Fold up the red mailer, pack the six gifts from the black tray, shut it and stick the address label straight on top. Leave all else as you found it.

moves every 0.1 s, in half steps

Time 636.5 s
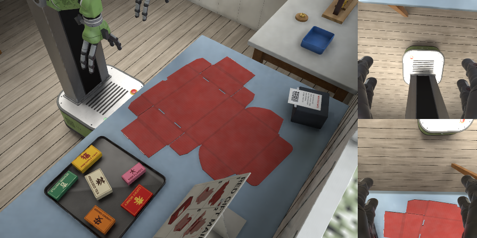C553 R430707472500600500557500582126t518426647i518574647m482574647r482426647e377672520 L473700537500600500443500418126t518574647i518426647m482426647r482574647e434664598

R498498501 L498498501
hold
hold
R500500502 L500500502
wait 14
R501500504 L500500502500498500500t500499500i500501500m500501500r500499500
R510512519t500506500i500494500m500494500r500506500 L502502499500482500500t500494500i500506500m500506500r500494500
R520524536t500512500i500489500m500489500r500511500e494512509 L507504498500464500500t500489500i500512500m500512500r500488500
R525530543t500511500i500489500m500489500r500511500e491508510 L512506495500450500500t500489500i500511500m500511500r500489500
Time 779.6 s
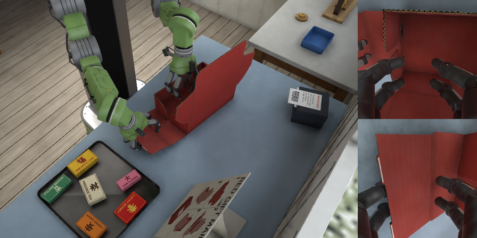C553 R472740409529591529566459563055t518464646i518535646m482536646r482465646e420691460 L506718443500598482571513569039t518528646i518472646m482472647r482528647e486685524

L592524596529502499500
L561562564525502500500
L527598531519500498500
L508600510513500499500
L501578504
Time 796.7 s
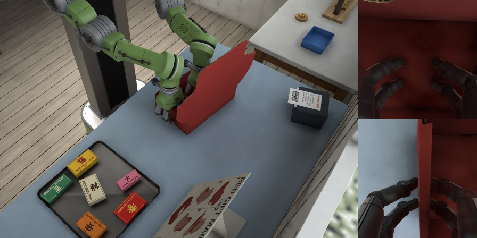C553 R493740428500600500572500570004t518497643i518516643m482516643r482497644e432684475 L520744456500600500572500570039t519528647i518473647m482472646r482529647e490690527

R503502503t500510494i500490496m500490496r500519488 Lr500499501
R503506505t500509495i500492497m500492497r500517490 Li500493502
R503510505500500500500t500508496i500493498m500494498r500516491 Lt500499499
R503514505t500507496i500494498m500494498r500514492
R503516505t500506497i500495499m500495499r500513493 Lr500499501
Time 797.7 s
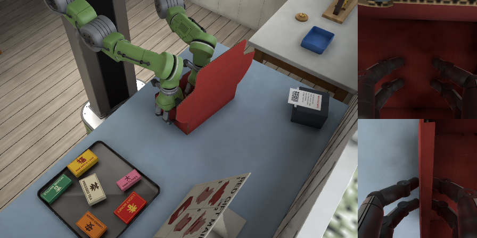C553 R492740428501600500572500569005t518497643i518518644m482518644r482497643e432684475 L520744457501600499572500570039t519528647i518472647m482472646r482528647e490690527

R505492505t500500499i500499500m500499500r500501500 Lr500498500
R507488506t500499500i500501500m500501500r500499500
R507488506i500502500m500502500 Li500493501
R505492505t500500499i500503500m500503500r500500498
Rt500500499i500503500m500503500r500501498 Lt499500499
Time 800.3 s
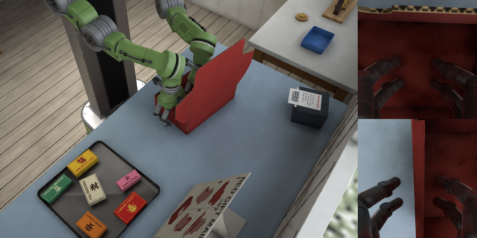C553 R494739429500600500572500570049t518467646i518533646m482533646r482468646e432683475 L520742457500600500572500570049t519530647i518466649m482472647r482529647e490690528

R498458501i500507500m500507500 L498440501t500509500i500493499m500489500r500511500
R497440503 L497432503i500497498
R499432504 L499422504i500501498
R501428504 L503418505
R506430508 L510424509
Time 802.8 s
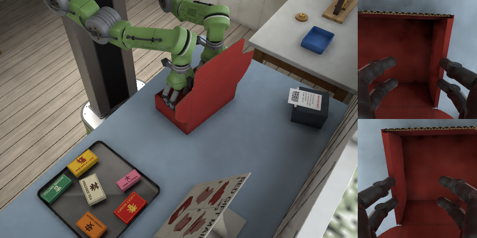C553 R501724436500600497572503570065t518460647i518540646m482540646r482461647e437677476 L531724466503600500572498570064t519540647i518460647m482460647r482540646e494685530

R496472501t500498500i500502500 L502466509
R493458502r500495501 L511446523r500503500
R487456511t500498500i500503500m500503500r500498498 L523448551r500499498
R478474522r500500498 L541470586r500498498
R480488522 L556488610
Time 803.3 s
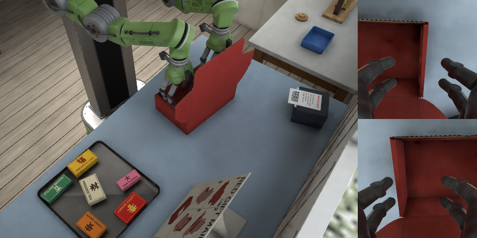C553 R499717437500600500572500570072t518456646i518543646m482544646r482456647e435674477 L536715475500600500572500570067t519542647i518459647m482458647r482543647e495680535

R488498514 L564500620
L568502621
L566504619
L564502618
L564502620
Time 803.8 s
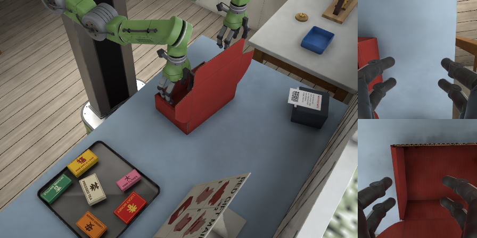C553 R498717439500600500572500570073t518456646i518544646m482544646r482456647e434674478 L553715505500600499572501570068t519542647i518459647m482458647r482542647e495679549

L563502622
L565502623
L563502616
L560502609
L551502595502502499500
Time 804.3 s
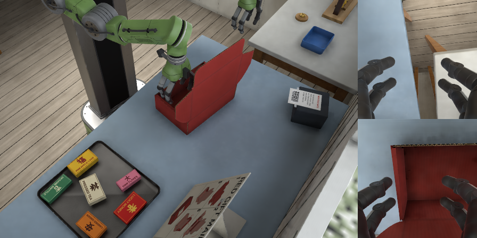C553 R498717439500600500572500570073t518456646i518544646m482544646r482456647e434674478 L570716535499600499572501570068t519542647i518459647m482458647r482542647e500678557

L540500575
L527498552
L510498525
hold
L498498500
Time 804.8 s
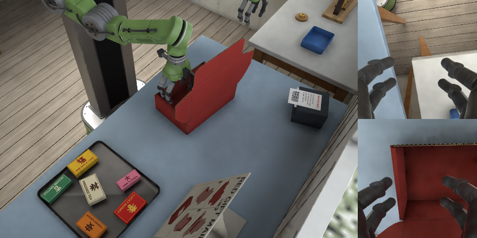C553 R498717439500600500572500570073t518456646i518544646m482544646r482456647e434674478 L576716546500600500572500569068t519542647i518459647m482458647r482542647e504677559

hold
Le487460503
hold
L496500499
R496498501 L494500499
hold
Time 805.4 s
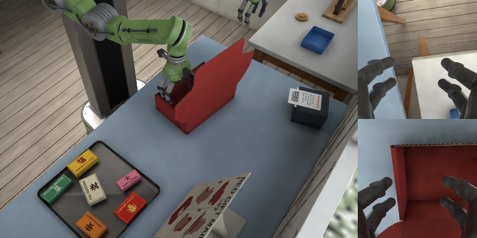C553 R498717439500600500572500570073t518456646i518544646m482544646r482456647e434674478 L576716546500600500572500569068t519542647i518459647m482458647r482542647e504677559

hold
hold
R498500500 L498498500 B501497498
B505488492
B511473483
B516459474
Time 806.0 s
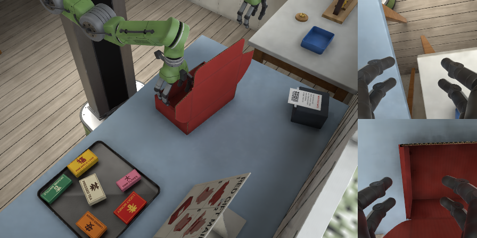C553 R494716434499600499573501568073t518456646i518544646m482544646r482456647e430674473 L575717539500600499574501568068t519542647i518459647m482458647r482542647e502677553

B520449468
B521445466
B521447467
B518454471
B514466478
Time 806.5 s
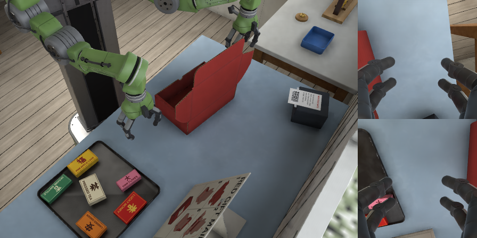C553 R467717400500600501580499559073t518456646i518544646m482544646r482456647e410674448 L559716495500600501581499559068t519542647i518459647m482458647r482542647e490677519

B508481487
hold
hold
hold
hold
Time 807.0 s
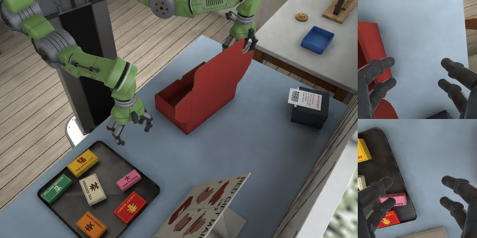C553 R463717396500600500582500558073t518455646i518544646m482544646r482456647e406674443 L557717489500600500582500557068t519542647i518459647m482458647r482542647e487677513

hold
hold
hold
hold
hold
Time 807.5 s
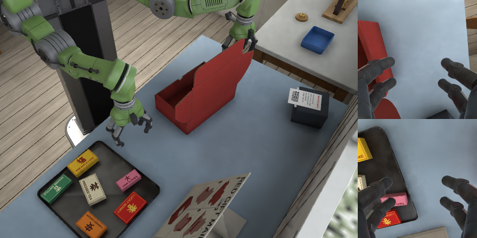C553 R463717395500600500582500558073t518455646i518544646m482544646r482456647e406674443 L556716488500600500582500557068t519542647i518459647m482458647r482542647e487677513

hold
R499500471500496500500t500498500i500503500m500503500r500497499
R501502436500490500500t500492500i500508500m500508500r500492499
R502502404500486498500t500487500i500513500m500513500r500486500
R503504385500484498500t500489500i500511500m500511500
